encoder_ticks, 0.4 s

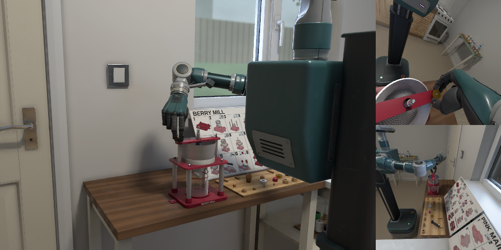R joints 87 16 -80 75 121 -93 -79, 492 67 225, 0 -1 -100, -77 64 -1, 19, tips 15 30 124, 24 63 126, 6 65 125, -10 40 65, -21 39 59. Torso joints 671. Base. Camera -409 550 445, 86 -49 -18, -49 -87 2
3039,2235,1140,2896,3425,995,1151,19,15,30,124,24,63,126,6,65,125,-10,40,65,-21,39,59,671,0,0,2048

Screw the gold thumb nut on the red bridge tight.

3069,2326,1106,3024,3403,1183,1401,3,16,43,120,23,55,124,6,58,122,-10,40,60,-20,39,54,662,0,0,2048
